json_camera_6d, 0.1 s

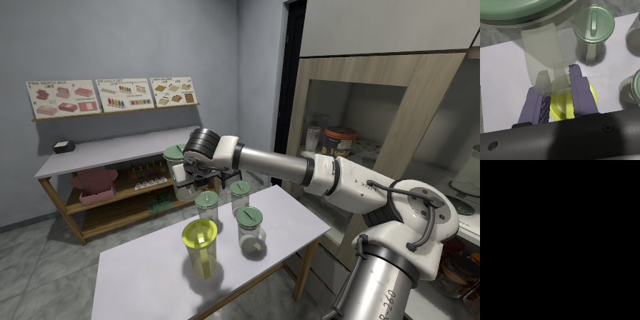R -146 72 539, -32 42 85, 86 -25 45, 22. Base. Head 14 29. Camera 1472, 0 -88 -48
{"arm": {"position": [-0.146, 0.072, 0.539], "rotation": [-0.398, -0.873, 0.282, 0.858, -0.246, 0.450], "gripper": 0.022}, "base": [0.000, 0.000, 0.000], "head": [0.251, 0.499]}

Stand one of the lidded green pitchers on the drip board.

{"arm": {"position": [-0.145, 0.072, 0.540], "rotation": [-0.396, -0.874, 0.280, 0.858, -0.244, 0.452], "gripper": 0.000}, "base": [0.022, -0.007, -0.075], "head": [0.251, 0.499]}
